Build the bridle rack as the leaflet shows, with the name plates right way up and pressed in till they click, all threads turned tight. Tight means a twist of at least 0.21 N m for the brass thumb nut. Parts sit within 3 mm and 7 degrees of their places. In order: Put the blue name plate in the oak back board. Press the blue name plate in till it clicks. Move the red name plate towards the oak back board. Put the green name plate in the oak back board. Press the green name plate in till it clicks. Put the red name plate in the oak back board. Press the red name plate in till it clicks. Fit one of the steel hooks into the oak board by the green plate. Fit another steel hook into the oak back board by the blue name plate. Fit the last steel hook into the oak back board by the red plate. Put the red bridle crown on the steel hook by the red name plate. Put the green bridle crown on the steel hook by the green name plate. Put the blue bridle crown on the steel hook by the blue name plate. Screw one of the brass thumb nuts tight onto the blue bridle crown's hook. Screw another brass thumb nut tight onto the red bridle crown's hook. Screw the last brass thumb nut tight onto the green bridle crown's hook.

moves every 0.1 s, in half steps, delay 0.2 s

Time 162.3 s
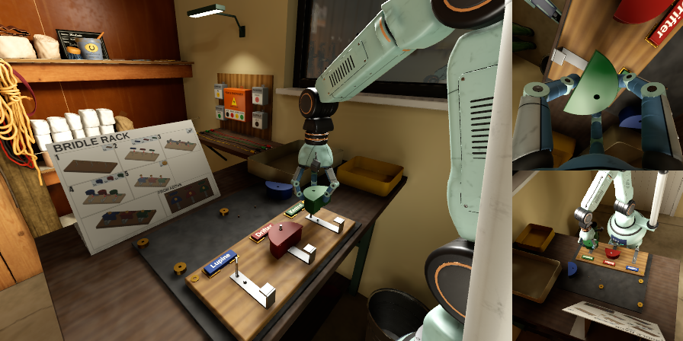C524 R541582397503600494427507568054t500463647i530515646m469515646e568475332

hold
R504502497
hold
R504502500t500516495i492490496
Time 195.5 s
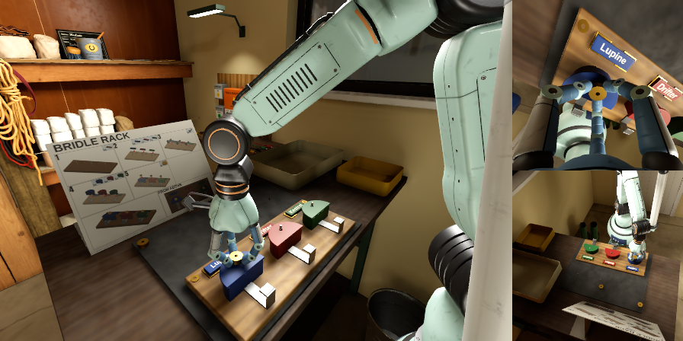C524 R489588343500600500575500567021t500482645i515509646m482510646e559476328

R500496500500566500500i491497497m512494495
R500496500500526500500i491497496
Rt500505498
hold
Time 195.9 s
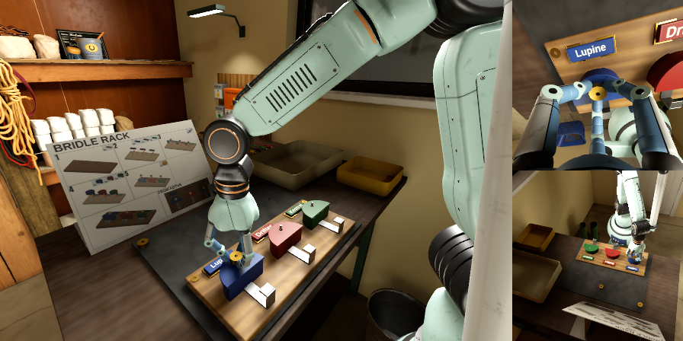C524 R489588343500600500600500504021t500482645i515509646m482510646e559476328

R500498500
hold
hold
R500496500
Rm512493494
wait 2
R500496500500498500500t500503499i495499498m506497497
R500496500500488500500t500501500i499500500m500500501
R500496500500450500500t500498500i502501500m498501500
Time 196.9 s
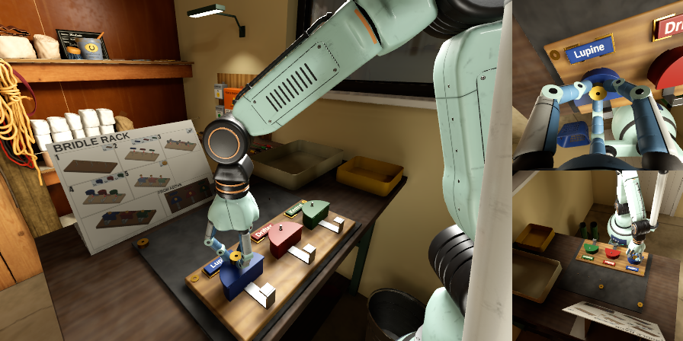C524 R489588343500600500600500502021t500482645i516509646m482510646e559476328

R501498498500410500500t500496500i504502500m497502500
R501500498500392500500m498502499
R501500498500388500500i502501500
R501500498500388500500t500498500i502501500
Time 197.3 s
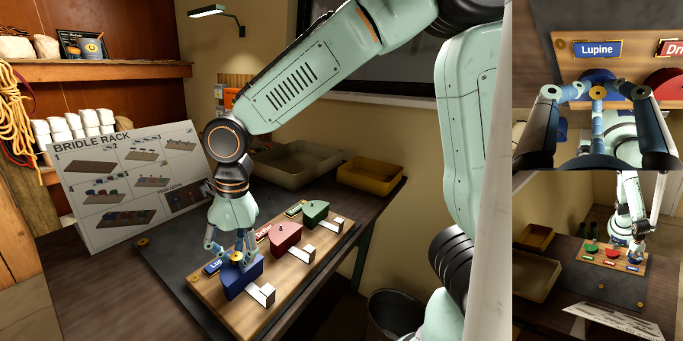C524 R489587343500600500593500536026t500480646i517510646m479511647e560476328

R501500498500388500500i502501500
R500500500500388500500t500498501
R500500500500388500500
R500500500500388500500
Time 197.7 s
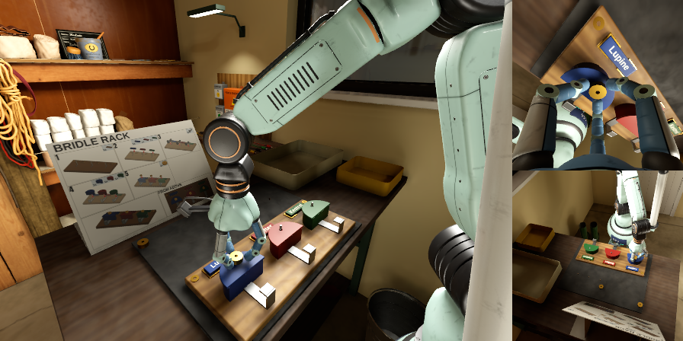C524 R489587342500600500535500594031t500477646i520512646m478512647e560476328

R501500498501390498500t500499500
R501500498501390498500
R502500501500386500500
R502500501498386499500
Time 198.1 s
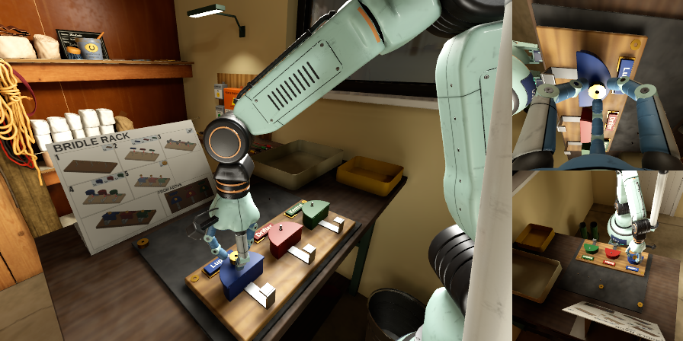C524 R489587342500600500455500589033t500476647i521512646m478512647e560476328

R502500501500388500500
R500502500500388500500
R502500501500388500500
R501500503501388498500
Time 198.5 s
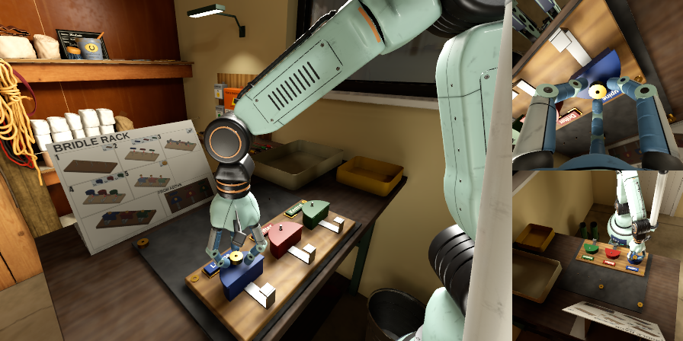C524 R489587342500600500403500526034t500475646i521512646m478512647e560476328

R499500502501388498500
R500500500500388500500
R500500500500388500500
R499500502500388500500
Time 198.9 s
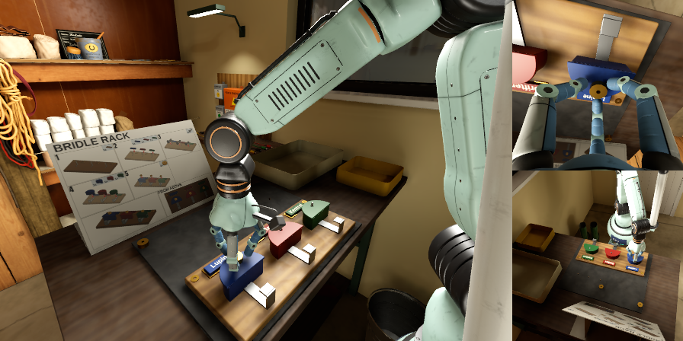C524 R489588343500600500416500446034t500475646i521512646m478512647e560476328

R499500502500388500500
R499500502500386500500
R500500500500386500500
R500500500500388500500
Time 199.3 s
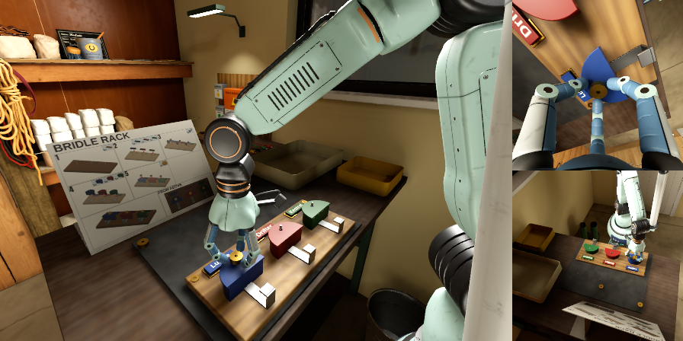C524 R489588343500600500484500401034t500475646i521512646m478512647e560476328

R498500499500390500500
R498500499500388500500
R498500499500396500500
R500500500500434500500
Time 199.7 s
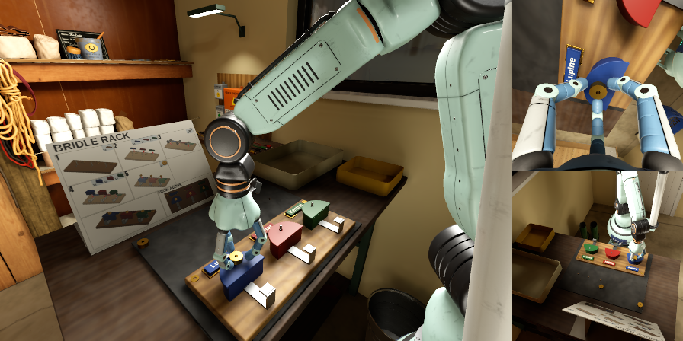C524 R489588343500600500563500422034t500475646i521512646m478512647e560476328

hold
R500500500500496500500
hold
Rt500505500i496498500m504498500
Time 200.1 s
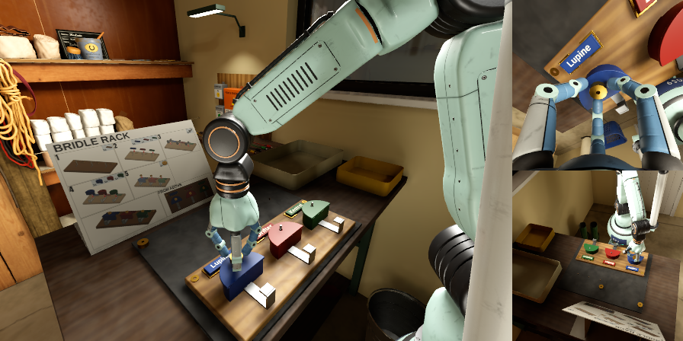C524 R489588343500600500593500462034t500475646i521512646m478512647e560476328

R500500500500502500500
R500500500500504500500t500505500m504498500
R500500500500504500500t500505500i496498500m504498500
R500500500500512500500i496498500m501500500
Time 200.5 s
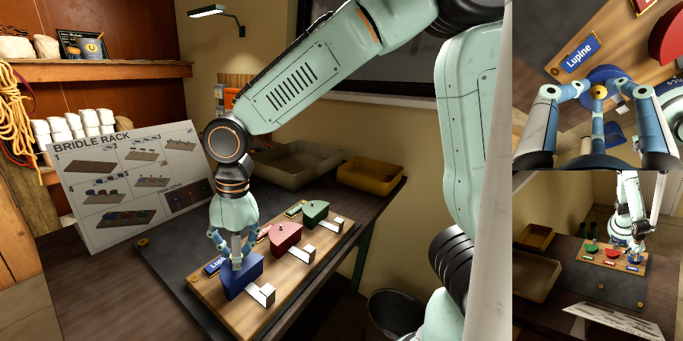C524 R489588343500600500592500462027t500479646i518511646m481511647e559476328

R502500501500550500500t500502499i497498499m504498498
R502500501500590500500t500504497i493496496m508495496
R502500501500608500500t500505497
R502500501500610500500t500506497i492497496m508494496
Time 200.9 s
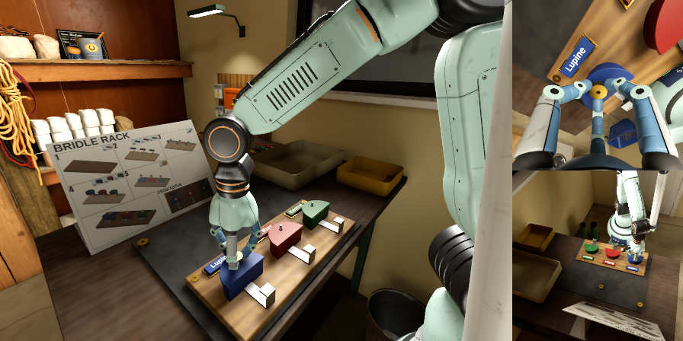C524 R489588343500600500579500439023t500481647i517509647m482511647e560476328

R502498501500610500500t500506497i491497496m509494496
R500498500500612500500t500507497i490496495m510493495
R501498498500612500500
R501498498500614500500
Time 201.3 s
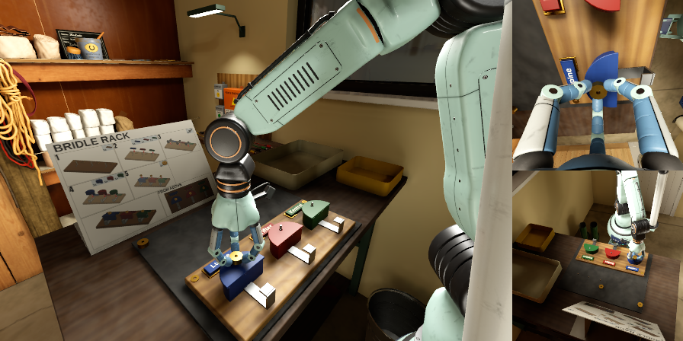C524 R489588343500600500509500400022t500482646i517509646m482510646e560476328

R501498498500612500500
R501498498500610500500
R500498500500612500500
R498498499500612500500
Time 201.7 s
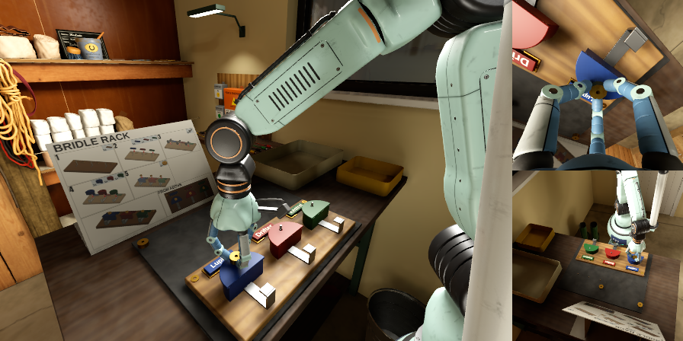C524 R489588343500600500432500427022t500482646i517509646m483510646e560476328

R498498499500612500500
R498498499500612500500
R498498499500612500500
R498498499500612500500
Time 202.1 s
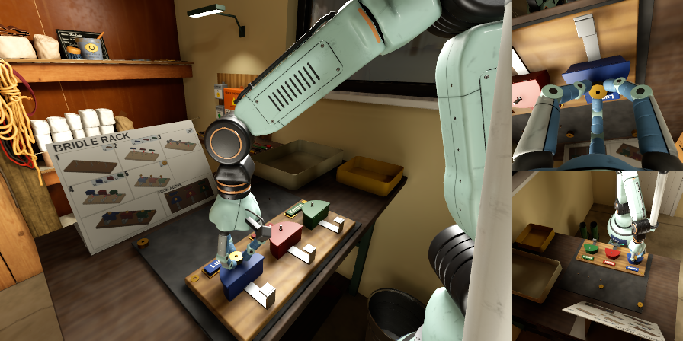C524 R489588343500600500400500501022t500482646i517509646m483509646e560476328

R498498499499610502500
R498498499499610502500
R497498501500612500500
R497498501500612500500
